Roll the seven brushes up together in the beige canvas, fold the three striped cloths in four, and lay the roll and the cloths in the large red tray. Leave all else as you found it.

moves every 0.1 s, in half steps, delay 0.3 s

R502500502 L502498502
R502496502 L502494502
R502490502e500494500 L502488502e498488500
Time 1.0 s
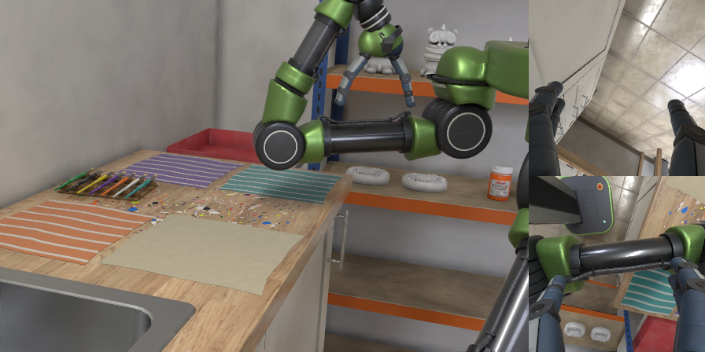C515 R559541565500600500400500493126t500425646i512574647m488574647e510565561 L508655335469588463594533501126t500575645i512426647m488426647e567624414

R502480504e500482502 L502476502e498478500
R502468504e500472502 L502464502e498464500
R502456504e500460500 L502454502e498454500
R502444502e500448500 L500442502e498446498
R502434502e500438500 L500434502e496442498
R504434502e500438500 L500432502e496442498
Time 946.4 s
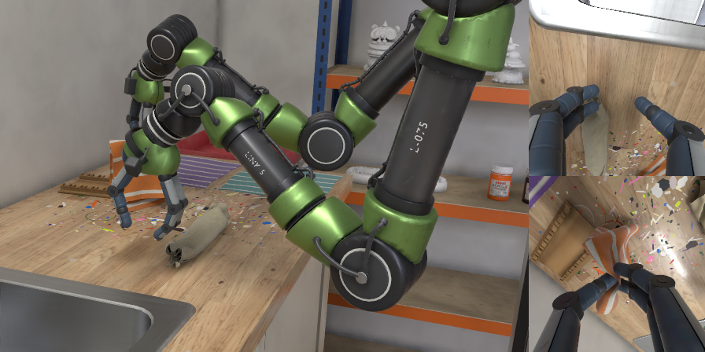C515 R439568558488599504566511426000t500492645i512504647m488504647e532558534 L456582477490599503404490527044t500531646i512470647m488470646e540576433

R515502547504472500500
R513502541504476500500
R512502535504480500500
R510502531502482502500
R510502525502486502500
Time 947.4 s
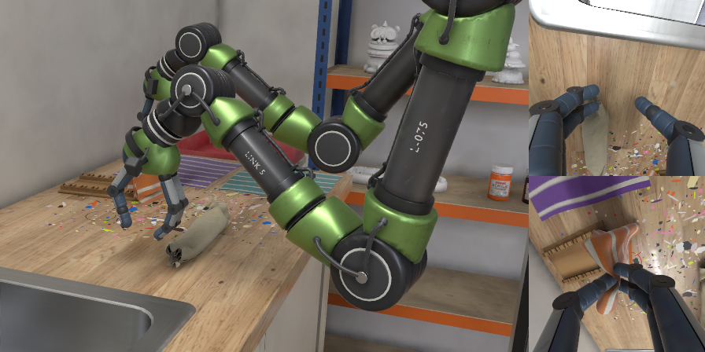C515 R444570575486599505587515453000t500492645i512504647m488504647e539561543 L456582477490599503404490527044t500531646i512470647m488470646e540576433

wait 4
R500498498
hold
hold
hold
R504498498502500504500
R504498498503500508500
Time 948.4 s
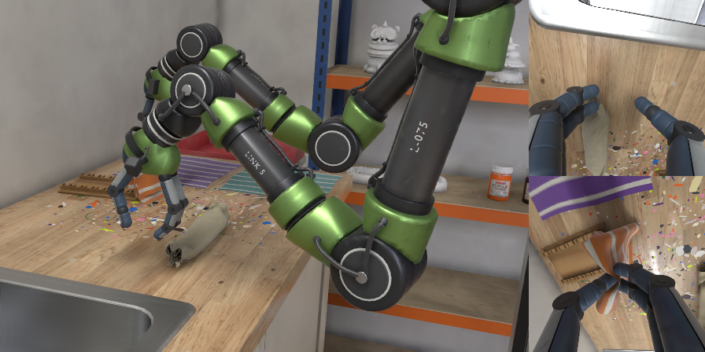C515 R444570576486599504588515455000t500492645i512504647m488504647e539561544 L456582477490599503404490527044t500531646i512470647m488470646e540576433

R506500498505500514500
R508500497505500518500
R512502495507500522500
R516502493508500526500
R522504493508500528500
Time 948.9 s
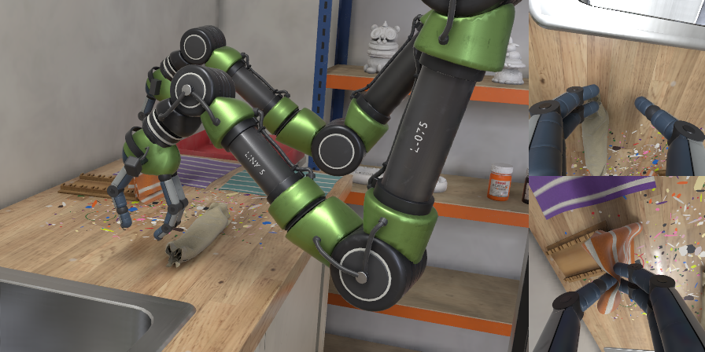C515 R444570576482598505587518455000t500492645i512504647m488504647e541562543 L456582477490599503404490527044t500531646i512470647m488470646e540576433

R525506490510500531500
R529510490510500531500
R533514488510500531500
R533520488508500528500
R535528488505500522500
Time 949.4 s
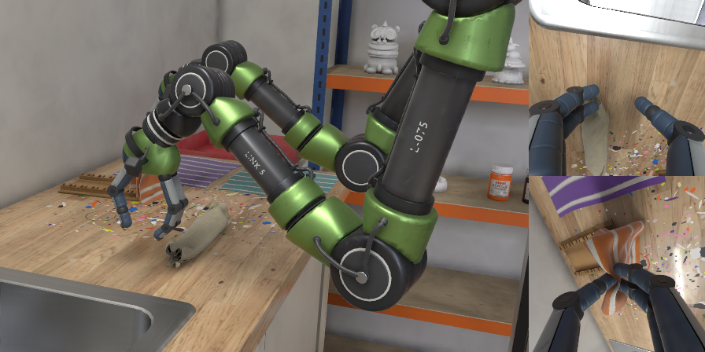C515 R447571575463592511582538457000t500492645i512504647m488504647e552569540 L456582477490599503404490527044t500531646i512470647m488470646e540576433

R533532490505500518500
R533534490505500514500
R533534490505500512500
R533534490
R533534488500500506500
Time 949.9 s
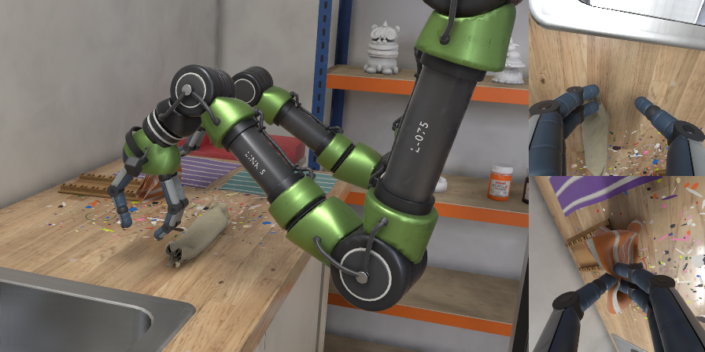C515 R453575573449584516574553459000t500492645i512504647m488504647e569575534 L456582477490599503404490527044t500531646i512470647m488470646e540576433

R533532488
R535532490500500502500
R535530490502500502500
R535530490
R535530488
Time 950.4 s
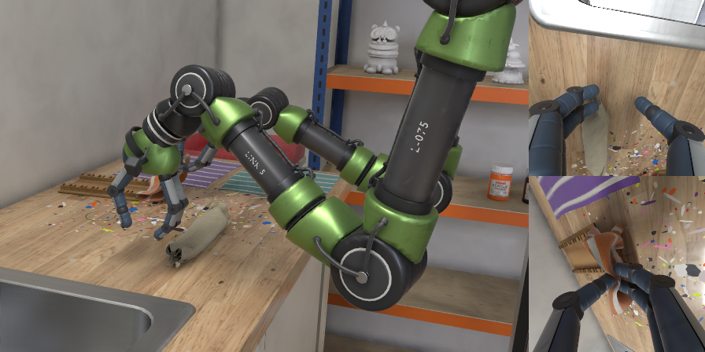C515 R460583571444581517571558460000t500492645i512504647m488504647e581577531 L456582477490599503404490527044t500531646i512470647m488470646e540576433

R535528488500500502500
R535528488
R533524490
R529522490
R526516492
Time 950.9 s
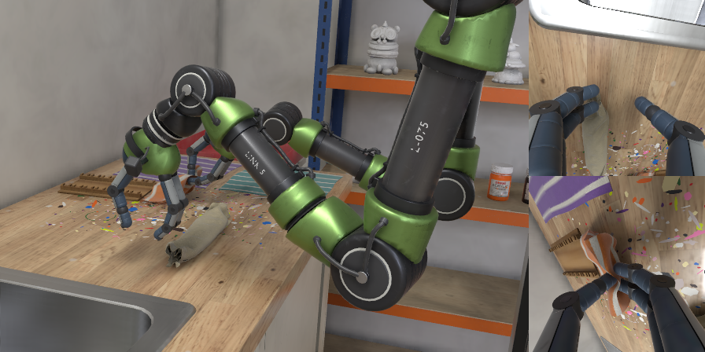C515 R467589569443580518571559460000t500492645i512504647m488504647e590577528 L456582477490599503404490527044t500531646i512470647m488470646e540576433

R522514493
R518510495
R514508495
hold
hold
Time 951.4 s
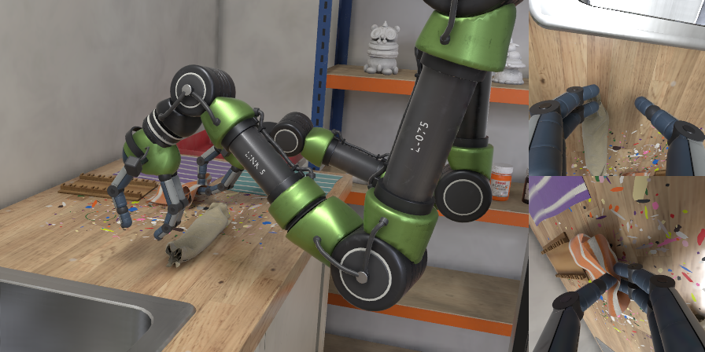C515 R472594567443580518570559460000t500492645i512504647m488504647e597577526 L456582477490599503404490527044t500531646i512470647m488470646e540576433

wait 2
R504498498t500514493i500491495m500488494
R506498498t500500497i500504498m500503498
R510498495t500483500i500520500m500519499
R512496495t500477501i500520500m500525500
R516494493t500477502i500523501m500524501
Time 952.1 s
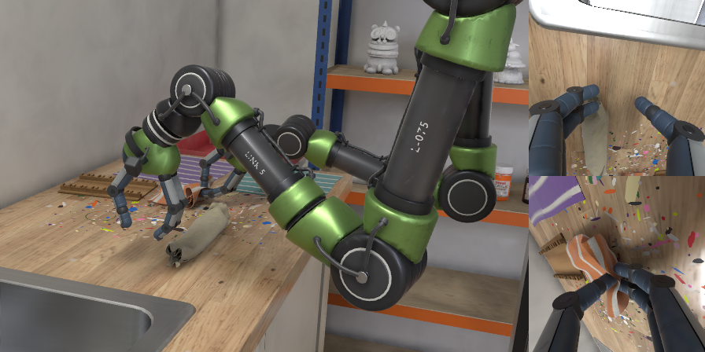C515 R473594567443580518570559460000t500492645i512505646m488504647e599577525 L456582477490599503404490527044t500531646i512470647m488470646e540576433

R521492491500500498500t500488500i500513500m500514500
R525490488500500496500t500496500i500507500
R527486488498500496500m500501500
R529480486498500494500
R531474484497500492500
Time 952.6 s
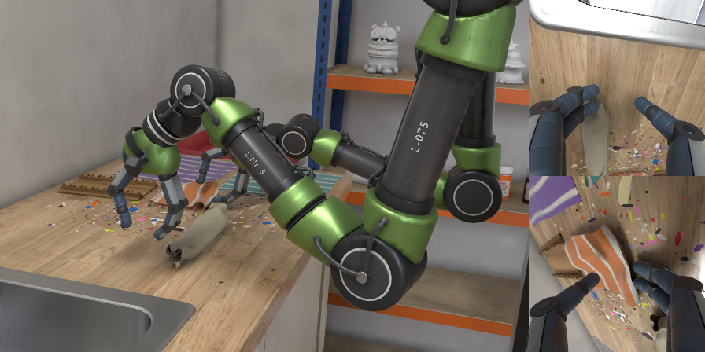C515 R476594566443580518571558460044t500469645i512529646m488529647e601577525 L456582477490599503404490527044t500531646i512470647m488470646e540576433

R529468482497500484500
R525460480495498480500
R518454477492498474500
R514450475492496472500
R506452474492496472500
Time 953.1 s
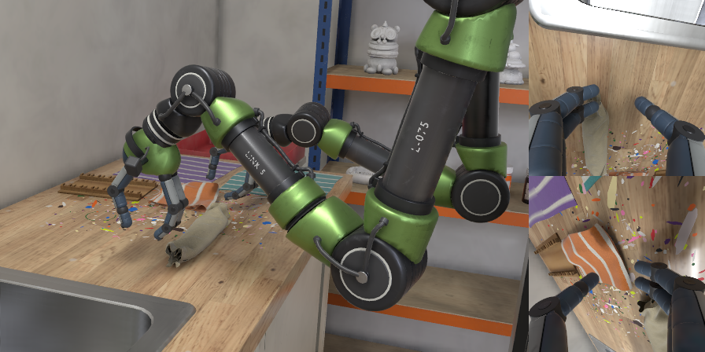C515 R482589563449584516574553459044t500469645i512530646m488530647e604576524 L456582477490599503404490527044t500531646i512470647m488470646e540576433

R500456474492496472500
R496462476494496474500
R494468476494496476500
R493474478495498478500
R493478480495498480500
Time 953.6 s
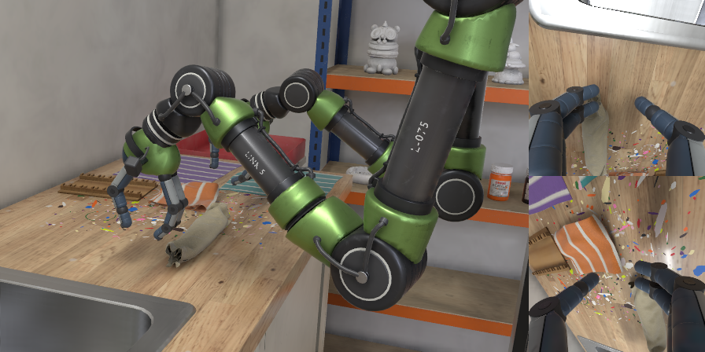C515 R484581558463592511583538459044t500469645i512530646m488530647e593577527 L456582477490599503404490527044t500531646i512470647m488470646e540576433

R495482482495498484500
R497484484497498486500
R499490488
hold
hold
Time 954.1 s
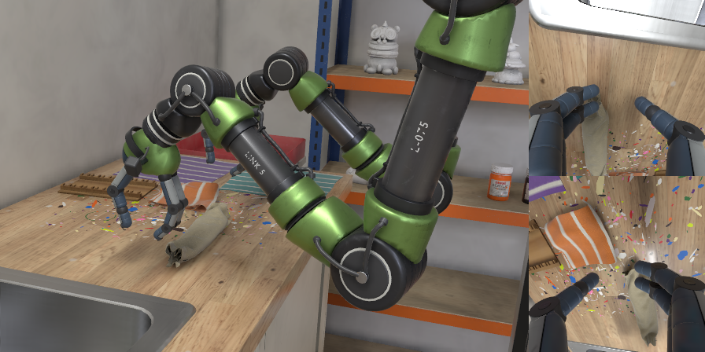C515 R483576554477597507588523459044t500469645i512530646m488530647e579577530 L456582477490599503404490527044t500531646i512470647m488470646e540576433

hold
hold
B500498500
B500492500
B500483500
B500474500
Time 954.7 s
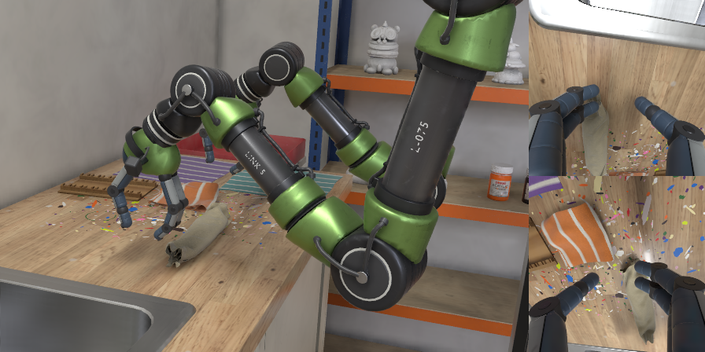C515 R482575552481598506589520459044t500469645i512530646m488530647e576576530 L456582477490599503404490527044t500531646i512470647m488470646e540576433

B500466501
B500458501
B501451501
B501446500
B500441500
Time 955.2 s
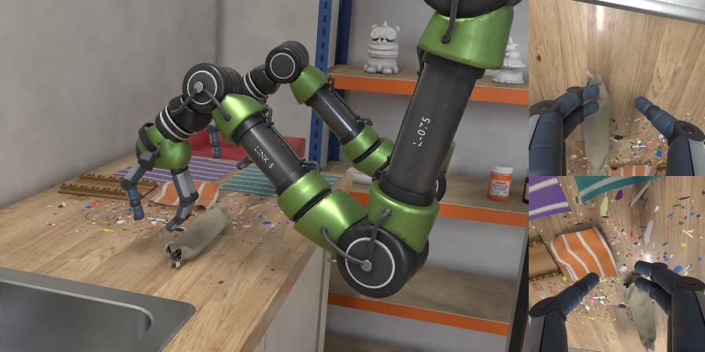C515 R486575564481598506589520460044t500469645i512530646m488530647e579576541 L460582489490599503404490527044t500531646i512470647m488470646e543576443

B500437501
B501435501
B501433501
B500432501
B500433501
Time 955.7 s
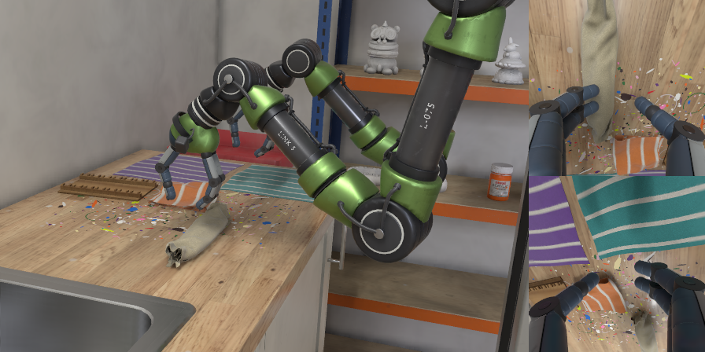C515 R495575594481598506589520460044t500469645i512530646m488530647e588576570 L469582519490599503404490527044t500531646i512470647m488470646e553576472

B500436500
B500439501
B501443501
B501448501
B500454500
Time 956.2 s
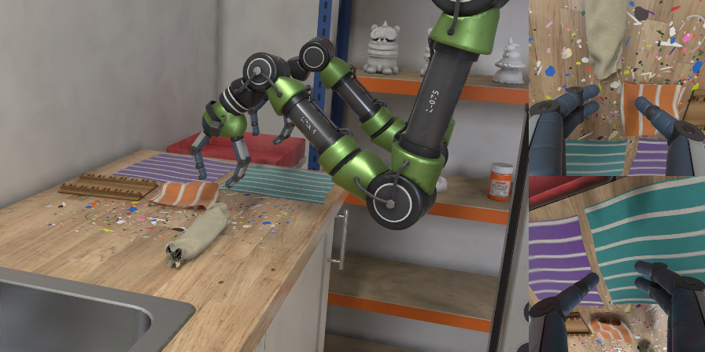C515 R506575629481598506589520460044t500469645i512530646m488530647e599576605 L480582554490599503404490526044t500531646i512470647m488470646e564576507

B500462500
B500470500
R502496494500500500500 B500478500
B500486500
hold
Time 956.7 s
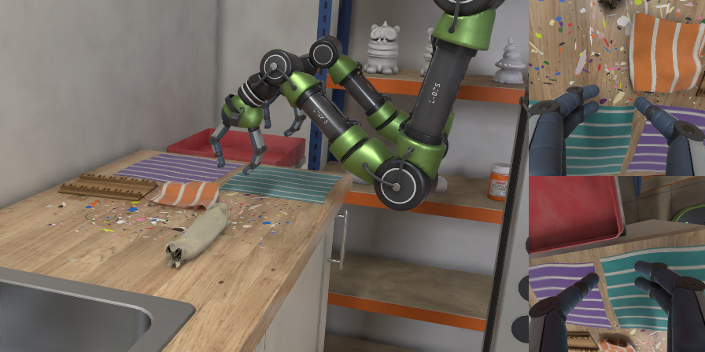C515 R514575654481598506590520460044t500469645i512530646m488530647e607576630 L488582579490599502404490526044t500531646i512470647m488470646e572576532

R500498496
hold
hold
hold
hold
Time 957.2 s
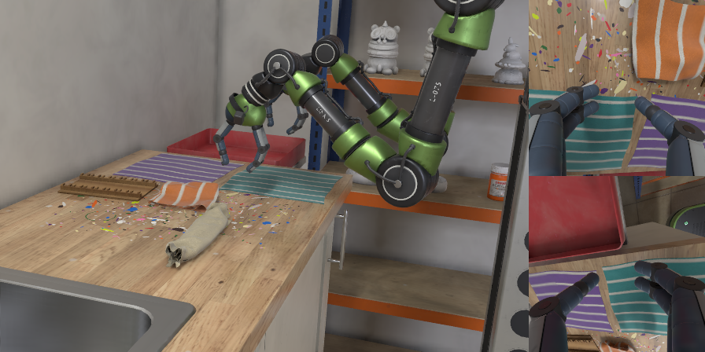C515 R515575658481598506590520460044t500469645i512530646m488530647e609576637 L489582582490599503404490526044t500531646i512470647m488470646e574576539

hold
hold
hold
hold
hold
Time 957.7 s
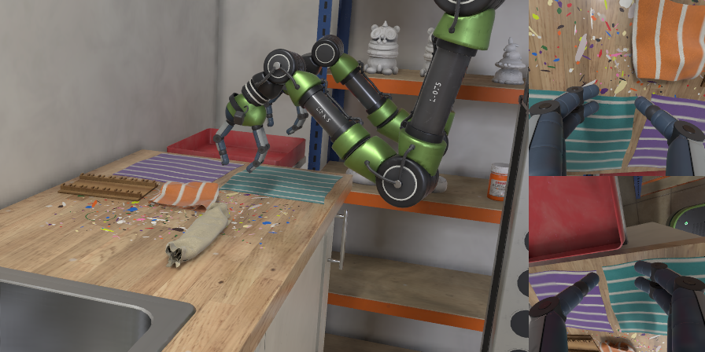C515 R515575658481598506590520460044t500469645i512530646m488530647e609576637 L489582583490599503404490526044t500531646i512470647m488470646e574576539

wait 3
R492500499t500503500i500497500m500497500 L496498504t500497500i500503500m500503500
R482500497500498498500t500505499m500496499 L489496511t500495499i500504499
R468500496500498496500t500503500m500498500 L479494519500500498500t500497500i500503500
R456502495500498494500t500506499i500496499m500496499 L470494526500502498500t500494499i500505499m500504499
R439504494500496494500t500500501i500499500m500500501 L458492533500502496500t500500501i500501500m500501500
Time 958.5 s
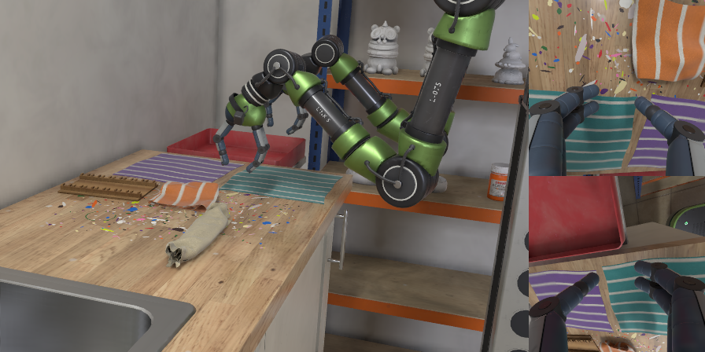C515 R515575658481598506590520460043t500469645i512530646m488529647e608576637 L489582583490599503404490526044t500531646i512470647m488470646e573576539

R427506493497496492500 L448494538498502496500t500501500i500499500
R413508494497494492500 L439494544498502496500m500499501
R403510494497494490500 L429496549498502494500i500499500
R398514497497494490500t500499500 L421496551500502494500
R396514499497496490500 L415498550500502494500
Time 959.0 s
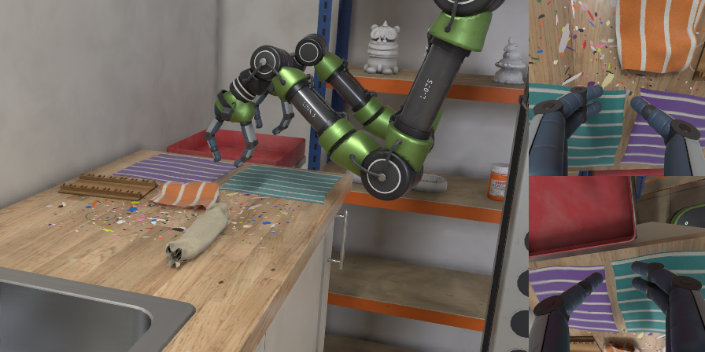C515 R506575657484599505591516462035t500474645i512526646m488526646e598574638 L483582587492600502404491527035t500526645i512475646m488474646e566573544

R398516501497496490500 L411500548500502496500
R398516501497496490500 L409504546500502496500
R400518503497496490500 L407510544500502496500
R404522504497496490500 L411514542500502496500
R416530506 L420522535
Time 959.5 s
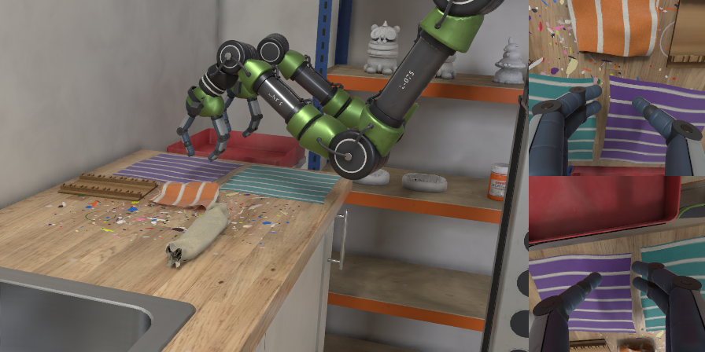C515 R483579657493600502593507465038t500472646i512527646m488527647e579567640 L465581599497600501404497528038t500528645i512473646m488473647e550566553

R430536509498498496500 L432526529500500498500
R448538507 L449532521500500500500
R462536507500498500500 L463532515
R476530504500498502500 L477528510
R486522503 L484520505
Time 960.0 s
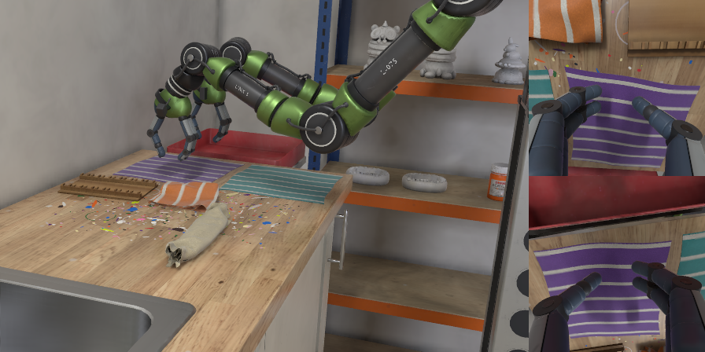C515 R466584657500600501594500467038t500472646i512527646m488527647e563556642 L449585606500600500405500530038t500528645i512473646m488473647e536555560

L492512503
hold
R500500500
hold
hold
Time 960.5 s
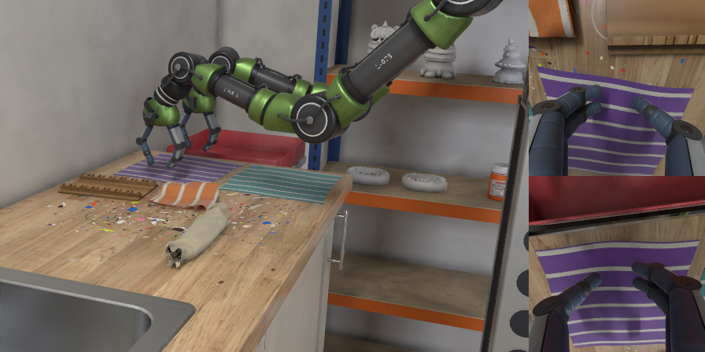C515 R459591659500600500595500468038t500472646i512527646m488527647e559553642 L441591609500600500404500530038t500528645i512473646m488473647e532551562

hold
R504504502 L502504504
R506510506500502498500 L505510508500502500500
R507518510 L505518512500504498500
R507522510500504498500 L505522514500506498500
R507526508 L503526510500504498500
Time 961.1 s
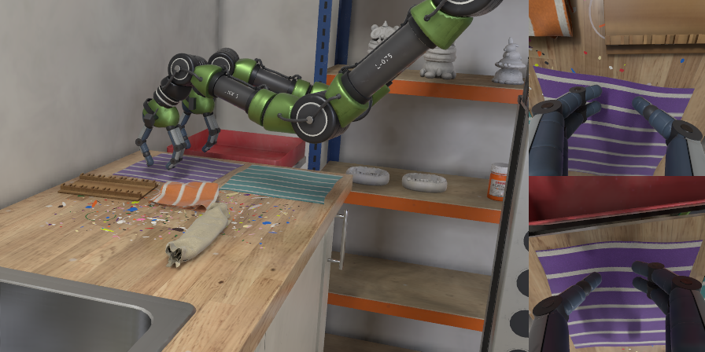C515 R458591659500600500595500468038t500472646i512527646m488527647e559553642 L441591610500600500405500530038t500528645i512473646m488473647e532551562

R504528506 L502526506
R504524504 L502524502
R502520502 L502518502500500500500
R502514500 L502514500
R502508500 L502508500
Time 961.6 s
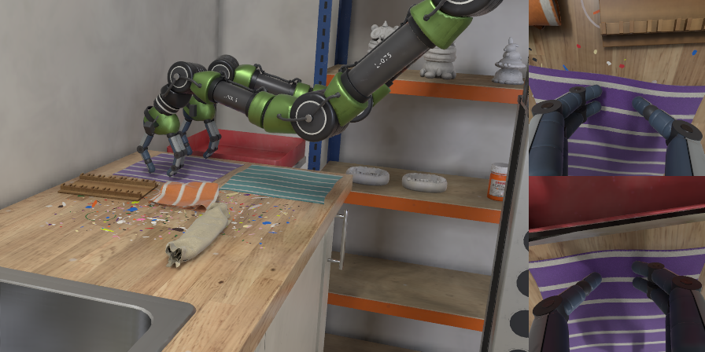C515 R459596661501600500594499466038t500472646i512527646m488527647e560554643 L442596612501600500405502532038t500528645i512473646m488473647e532550563

hold
R504504500500500498500
Rm500500499
Lt500500501
hold
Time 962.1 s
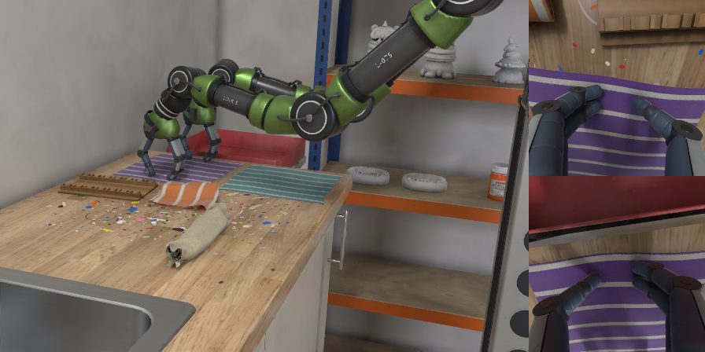C515 R459599661501600500594499466038t500472646i512527646m488527647e560554643 L442599612501600500405501532038t500528645i512473646m488473647e532550563

Rt500500499
Rt500505499i500496500m500496500 Lt500495500i500504500m500506499
Rt500505500 Lm500506500
R502502498i500496500 Lt500495500i500504500
Rt500503500i500496500m500496500 Lt500495500i500504500m500505500
Rt500504500i500496500m500496500 Lt500495500i500504500m500505500
Rt500504500i500496500m500496500 Lt500495500i500504500m500505500
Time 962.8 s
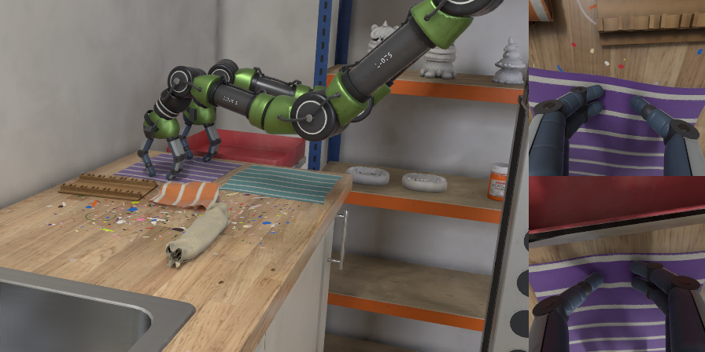C515 R459599661502600500594499466033t500475645i512524646m488525646e560554643 L441599612501600500405501532031t500525645i512476646m488477646e532550563

Ri500496500m500496500 Lt500495500i500504500m500505500
Rt500504500i500496500m500496500 Lt500496500i500504500m500505500
R504502500i500496500m500496500 Lt500496500i500504500m500505500
Rt500504500i500496500m500496500 Lt500496500i500504500m500505500
Ri500496500m500496500 Lt500496500i500504500m500505500
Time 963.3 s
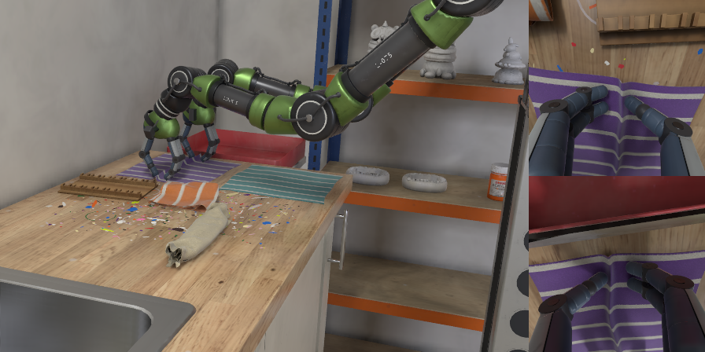C515 R459599661502600500594498466022t500480645i512519646m488519646e560553643 L441599612501600500405501532019t500518645i512481646m488483647e532550563

Rt500503501i500496501m500496501 Lt500496500i500504500m500505500
Rt500503501i500496501m500496501 Lt500496500i500504500m500505500
Rt500503500i500496500m500495500 Lt500496500i500504500m500505500
Rt500505500i500494500m500494500 Lt500496501i500504501m500505500
Rt500505500i500494500m500494500 Lt500496500i500504500m500506499
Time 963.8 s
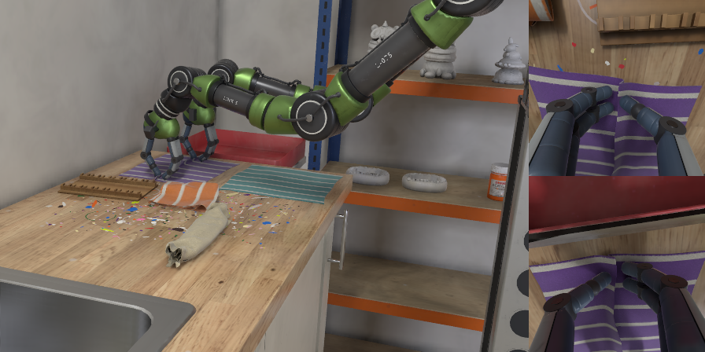C515 R459599661502600500594498466012t500485645i512514646m488514646e560554643 L442599612501600500405501532006t500512645i512486646m488490647e532550563

Ri500495500m500494500 Lt500495500i500505500m500506499
Rt500505500i500494500m500493500 Lt500494499i500506499m500506499
Rt500506499i500494499m500493499 Lt500499500i500506500
Ri500494499 Li500507499m500505499
Ri500496498m500495498 Li500507499m500502499
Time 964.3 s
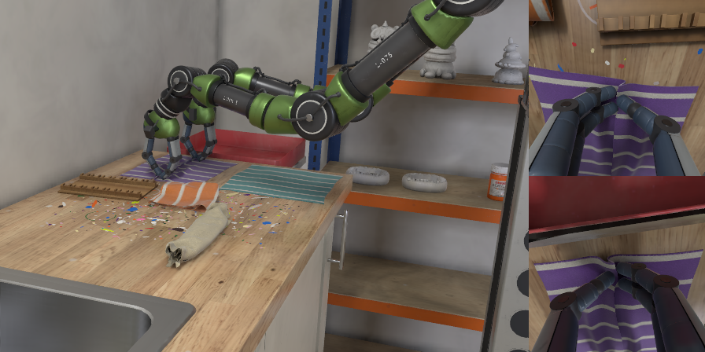C515 R459599661502600500594498466001t500489646i512508647m488507647e560553643 L441599612501600500405501532000t500508646i512491647m488495647e532550563

Rt500508497i500494497m500493497 Lt500495498i500503498m500504498
Rt500511495i500492496m500491496 Lt500491496i500505497m500506497
Lt500488495i500507496m500509496
hold
hold
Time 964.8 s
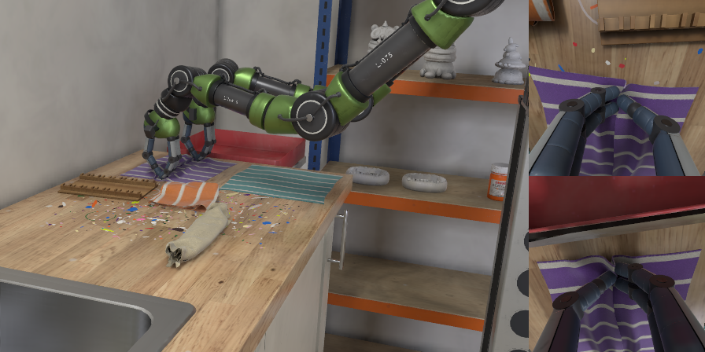C515 R459599661502600500594498466000t500491646i512505647m488504647e560553643 L442598612501600500405501532000t500509646i512494647m488496647e532550563

hold
hold
Rt500515493i500488495m500488495 Lt500486493i500511495m500512494
Rt500522488i500483491m500483491 Lt500480489i500516492m500517491
Rm500483491 Lt500480488i500517491
Rt500522488 Lm500517491
Li500516492
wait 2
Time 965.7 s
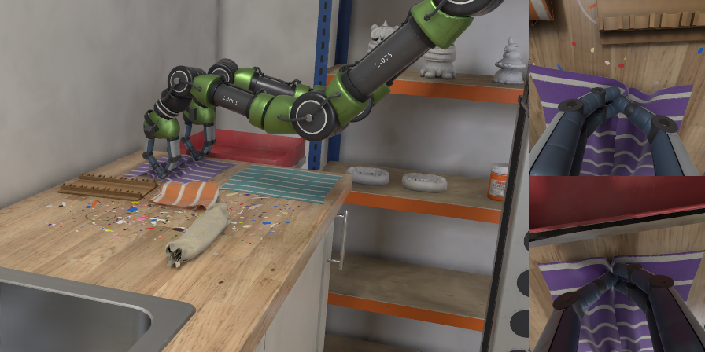C515 R459599661502600500594498466000t500492645i512503646m488502646e560553643 L442599613501600500405501532000t500504645i512496646m488499646e532550563

R504498498500500500500t500518490i500487493m500488493 L504498498t500485491i500512493m500512493
R506492498t500502496i500502498m500504498 L506492498t500501497i500498498m500496498
R506486498t500484500i500517500m500521500 L506488498t500517501i500486500m500479501
R504482498t500482501i500524501m500526501 L504482498t500523502i500480501m500473501
R504480498t500477502i500525501m500524501 L504480500t500524503i500477502
R502482498t500487501i500514501m500513501 L502482500t500514501i500485501
R502486500t500494500i500506500m500505500 L502486500
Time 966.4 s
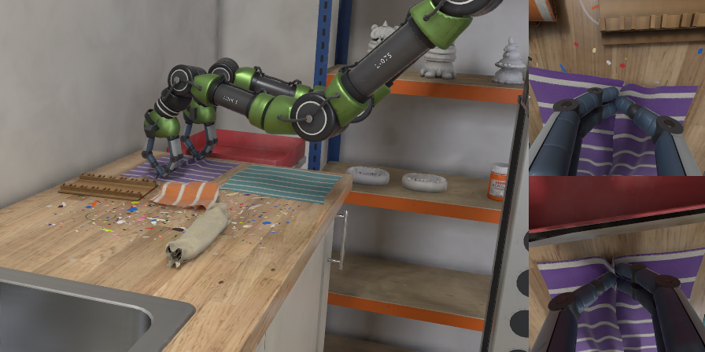C515 R459598661502600500594498466007t500486644i512511646m488511646e560554643 L442598612502600500405502532005t500511644i512490645m488489646e532550563

R502490500i500501500
R502494500 L502494498
hold
L502498498
R502502498 L502502498
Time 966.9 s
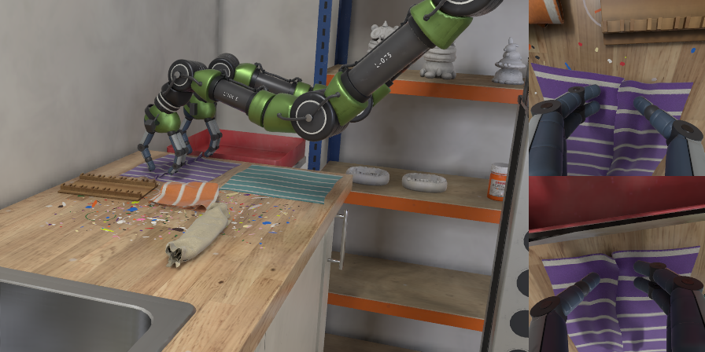C515 R460595660502600500594498466042t500470646i512529647m488529647e560554643 L442595612501600500405502532041t500530646i512471647m488471647e532550563

R502506498 L502508500
R502512500 L502510500
R502514500 L502512500
R504514500 L502514500
R504512500 L504512498
R502510500 L504510498
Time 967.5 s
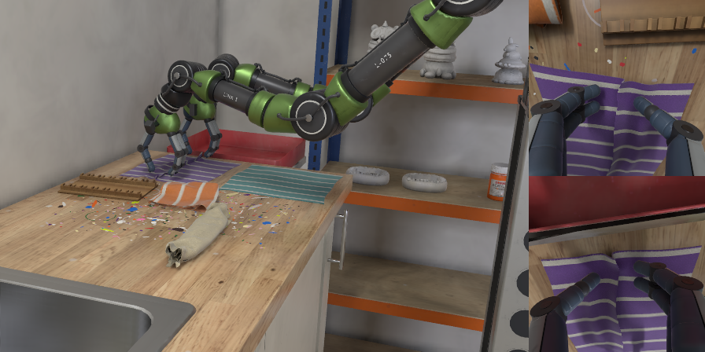C515 R459596660502600500594498466042t500470645i512529647m488529647e560554643 L442596612502600500405502532042t500530646i512471647m488471647e532550563

R502508500 L502508498
R502506498 L502506500
L502504500
hold
hold
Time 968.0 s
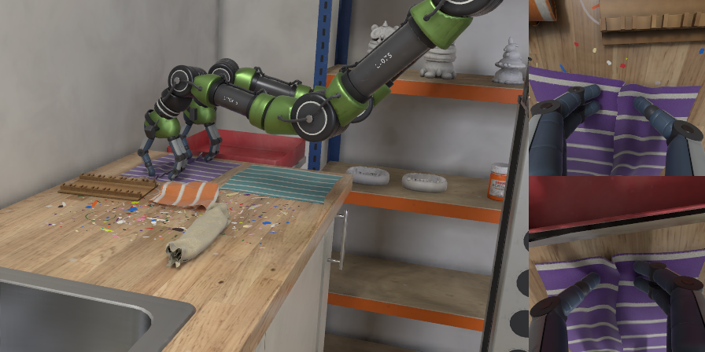C515 R460598661502600500594498466042t500470645i512529647m488529647e561554643 L442598612502600500405502532042t500530646i512471647m488471647e532550563

R502496500 L502498500
R502490500 L502492498
R504488500 L504490498t500501500
R508488497 L508488497
R512494495 L510494497
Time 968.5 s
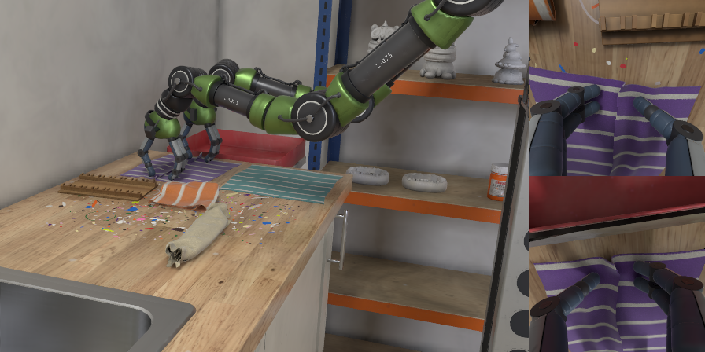C515 R460599660501600500594499466042t500470645i512529647m488529647e561554643 L442599612501600500405501532041t500530645i512471647m488471647e532550563

R512500495 L512500497
R508504497 L508506497
R504508500 L506508498
R502508500
R502506500 L502506498
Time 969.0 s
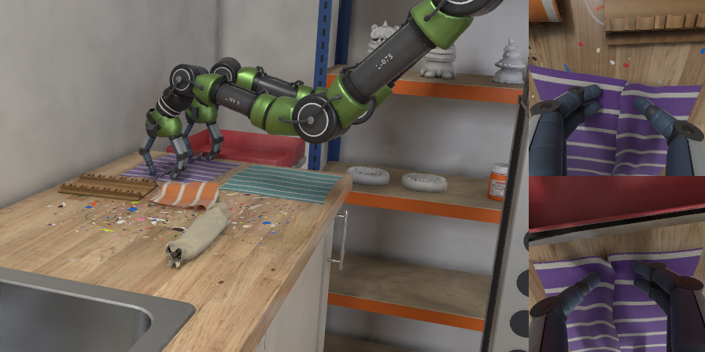C515 R461598660502600500594498466042t500470645i512529647m488529647e562555643 L443598612501600500405502532042t500531646i512471647m488471647e533551563

hold
hold
Lt500499500
hold
hold
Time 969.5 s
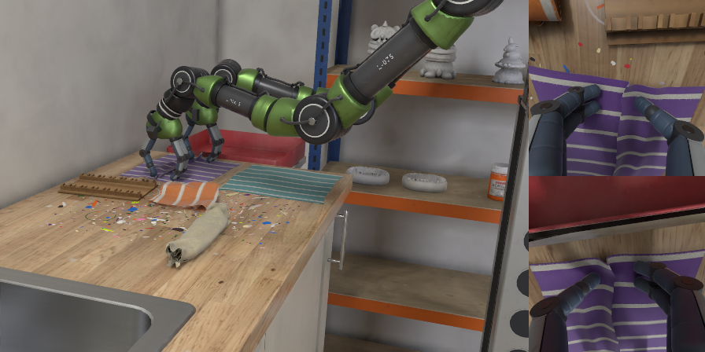C515 R461599660501600500594499466042t500470645i512529647m488529647e562555643 L443599612501600500405501532042t500530645i512471647m488471647e534552562

Rt500505500i500495500m500495500 Lt500495500i500505500m500505500
hold
Ri500495500m500495500 Li500505500m500505500
Rt500504500i500495500m500495500 Lt500496500i500505500m500505500
Rt500504500i500495500m500495500 Lt500496500i500505500m500505500
Rt500504500i500495500m500495500 Lt500496500i500505500m500505500
Rt500504500i500495500m500495500 Lt500496500i500505500m500505500
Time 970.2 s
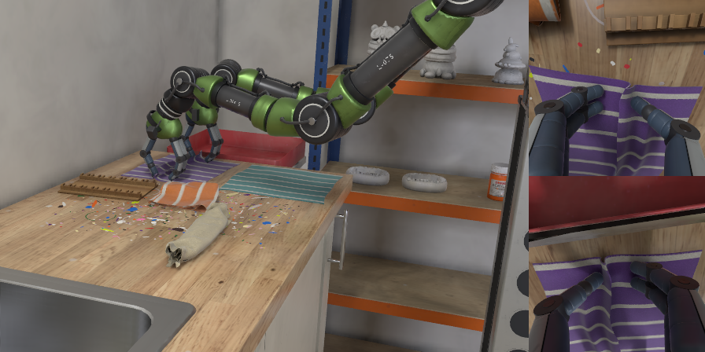C515 R461599660501600500594499466033t500474645i512524647m488524647e562555643 L443599612501600500405501532033t500526645i512475647m488476647e533552562

Rt500504500i500495500m500495500 Lt500496500i500505500m500505500
Rt500504500i500495500m500495500 Lt500496500i500505500m500505500
Rt500504500i500495500m500495500 Lt500496500i500505500m500505500
Rt500504501i500495500m500495500 Lt500496500i500505500m500505500
Rt500504501i500495500m500495500 Li500505500m500505500
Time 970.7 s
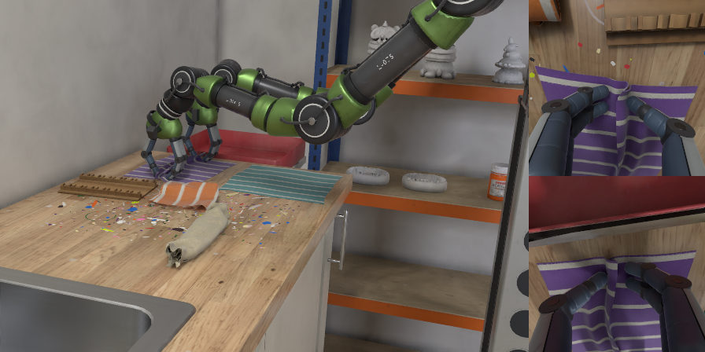C515 R461599660501600500594499466021t500480645i512518647m488518647e562555643 L443599612501600500405501532022t500521645i512481646m488482647e533552562

Rt500504500i500495500m500495500 Lt500497501i500505500m500505500
Rt500505500i500495500m500494500 Lt500497501i500504500m500505500
Rt500505500i500495500m500494500 Lt500496500i500504500m500505500
Rt500505500i500494500m500494500 Lt500495500i500505500m500505500
Ri500494499m500494499 Lt500495500m500505500
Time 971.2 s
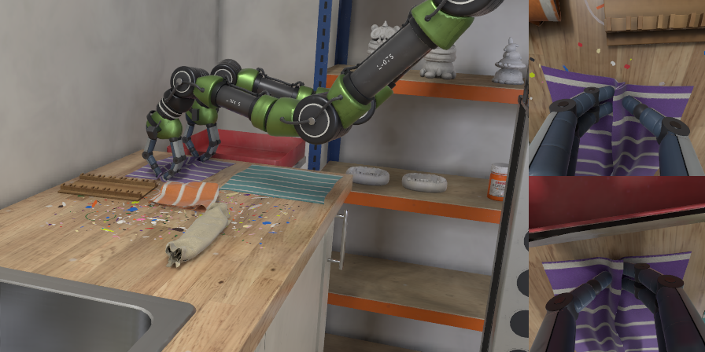C515 R461599660501600500594499466008t500486646i512511647m488510647e562555643 L443599612501600500405501532008t500515645i512489646m488490647e533552562

Rt500501499i500495499m500493499 Li500505500m500505500
Rt500505498i500496498m500496498 Lt500495500i500505500m500506500
Rt500508497i500494498m500495498 Lt500500499i500506500
Lt500498499i500504499m500503499
Ri500495498m500495498 Lt500494498i500505498m500506498
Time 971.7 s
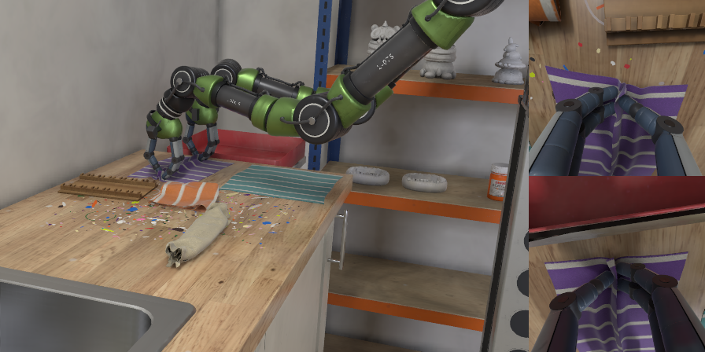C515 R461599660501600500594499466001t500487646i512507647m488504647e562555643 L443599612501600500405501532000t500511646i512493647m488495647e533551562

Lt500491497i500505497m500506497
Lt500491497
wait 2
Rt500510496i500493497m500493497 L504504498t500489496i500508497m500508496
R504500500t500511496 L504502498m500509496
R504498500 L504498498
R502494500i500493497 L504496498i500509496
R502488500500500502500 L502490498t500489495
R502482500 L502484500500500502500
R502478500500500504500 L502478500500500504500
